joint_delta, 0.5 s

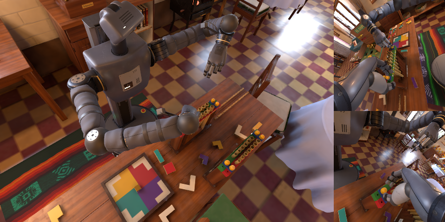R joints 102 17 -80 75 -48 86 125, 475 33 1040, -6 1 -100, -49 87 4, 25, tips 15 27 124, 24 67 125, 7 66 125, -10 40 66, -22 39 60. L joints 125 77 -83 112 127 -88 -14, 380 280 1121, 2 -2 -100, -49 87 -2, 25, tips 15 -27 124, 24 -67 125, 6 -67 126, -10 -40 66, -22 -38 59. Torso joints 569. Base. Camera 685 -313 1730, -36 40 -84, 65 75 8

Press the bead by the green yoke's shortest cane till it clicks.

R524489511473514525507501t500500500i500500500m500500500r500500500l500500500 Lt500500500i500500501m500500500r500499499l500500500 B500500500
